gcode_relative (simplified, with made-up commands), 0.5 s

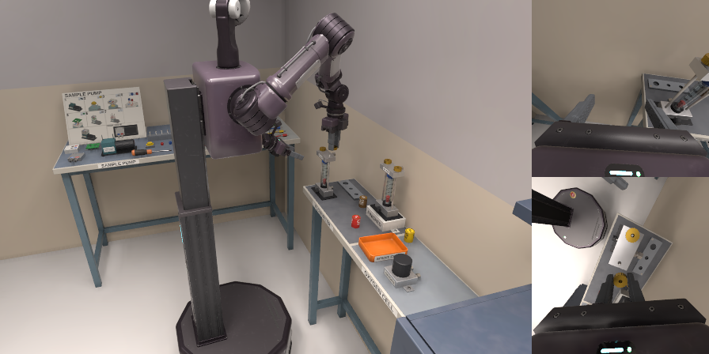R 444 -10 232, 0 0 -100, 89 47 0, 23. L 377 205 125, 87 2 -50, 3 -100 0, 92. Base. Camera -212 -1219 805, 27 85 -46, 95 -31 -2

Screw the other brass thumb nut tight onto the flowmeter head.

T1 G91 G1 X-7.8 Y14.9 Z-9.4 A0.4 B0.2 C31.0 S19.5
